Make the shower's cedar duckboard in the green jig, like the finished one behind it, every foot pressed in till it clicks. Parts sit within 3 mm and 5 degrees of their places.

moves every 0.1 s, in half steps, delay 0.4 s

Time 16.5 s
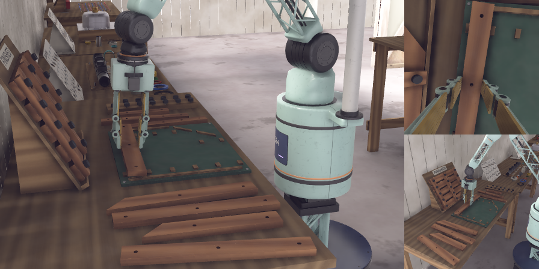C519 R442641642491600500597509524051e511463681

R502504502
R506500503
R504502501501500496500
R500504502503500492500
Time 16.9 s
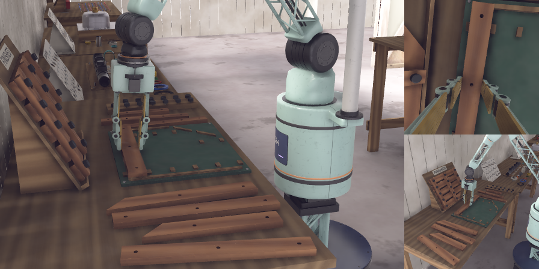C519 R442642642491600499597509524051e510464682

R498506500504500485500
R498508500502500488500
hold
hold
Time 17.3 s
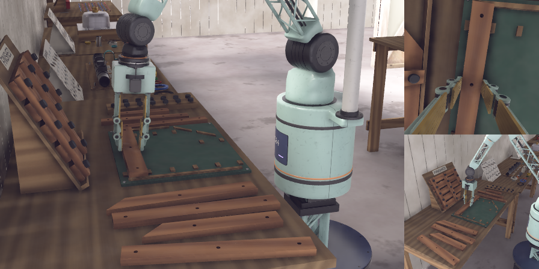C519 R443642642493600498597508524051e509465682

hold
hold
R500504500502500498510
R500504502500500500505
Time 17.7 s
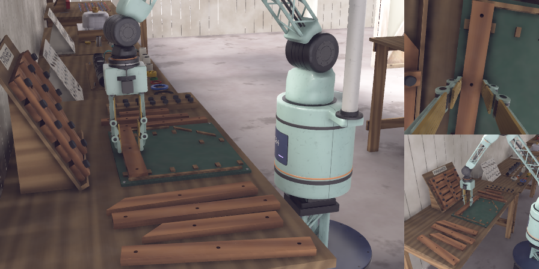C519 R442643642500600500597500524051e506467681

hold
hold
hold
hold
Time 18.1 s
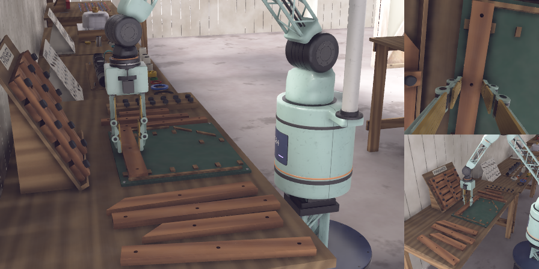C519 R442643642500600500597500524051e506467681

R500490498
R502480498
R505466493500498500500
R508462485502492500505
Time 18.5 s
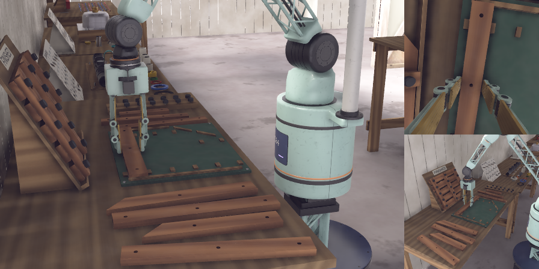C519 R442644642500600500597500524056e506467681

R516464470502486500500
R524474454500478500500
R534486437500470500500
R540496424500466498500
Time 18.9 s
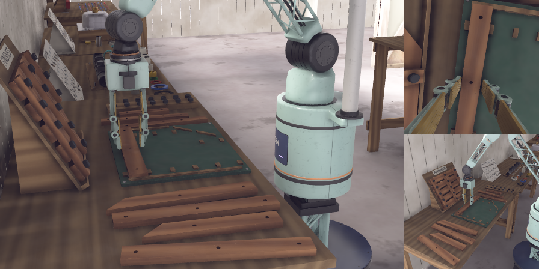C519 R443638641500600500596500526056e509464682

R543502417500464498500
R543502419500462498500
R545500417498460500500
R543500417498460500500
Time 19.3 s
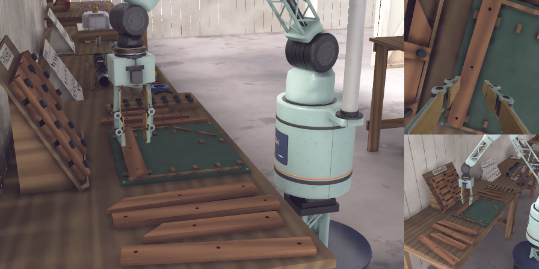C519 R450634628500600500590500545061e515463676

R543500417498462498500
R545500417498462498500
R545500417498462498500
R545500417498462498500
